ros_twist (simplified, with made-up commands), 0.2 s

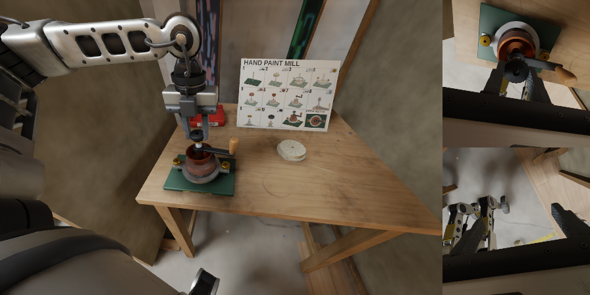R 269 -380 155, 0 0 -100, 0 -100 0, 110. L 373 226 175, 0 0 -100, 36 -93 0, 36. Base. Head 25 42. Camera 115 35 412, 67 31 -67, 42 -91 0

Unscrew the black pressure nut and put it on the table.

right_twist: {linear: {x: 0.000, y: 0.000, z: 0.000}, angular: {x: 0.00, y: 0.00, z: 0.00}}
right_gripper: {position: 0.110}
left_twist: {linear: {x: -0.002, y: 0.003, z: 0.001}, angular: {x: 0.00, y: 0.00, z: 2.21}}
left_gripper: {position: 0.024}
cmd_vel: {linear: {x: 0.000, y: 0.000}, angular: {z: 0.00}}
head: {pan: 0.00, tilt: 0.00}
